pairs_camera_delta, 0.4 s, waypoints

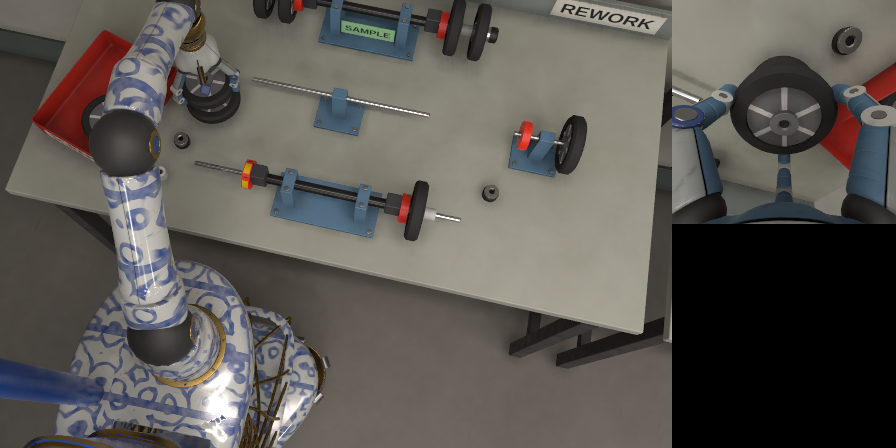R -271 -300 1353, 0 30 95, -97 -22 7, 111, tips 0 -63 147, 55 32 146, -55 32 147. Base. Camera 1293, 0 -30 -95

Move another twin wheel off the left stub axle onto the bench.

position x=+2 y=-1 z=+9 rotation rx=+0.5 ry=-1.4 rz=+0.5 grip=-15 thumb thumb_x=+0 thumb_y=+52 thumb_z=-12 index index_x=-65 index_y=-38 index_z=-29 middle middle_x=+66 middle_y=-36 middle_z=-28
